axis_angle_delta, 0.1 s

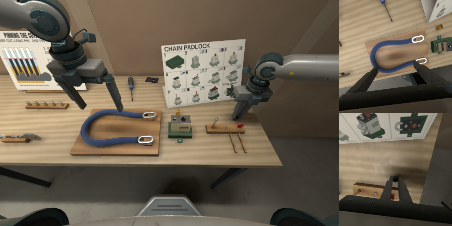R 517 -326 33, 0 0 -100, -2 -100 0, 19. L 441 242 183, 0 0 -100, -9 -100 0, 128. Base. Head 0 50. Camera 132 -1 517, 64 0 -77, 0 -100 0

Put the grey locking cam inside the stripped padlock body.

right position: 0.1 1.8 2.1; gripper: 0.0
left position: 0.0 0.0 0.0
base: 0.0 0.0 0.0
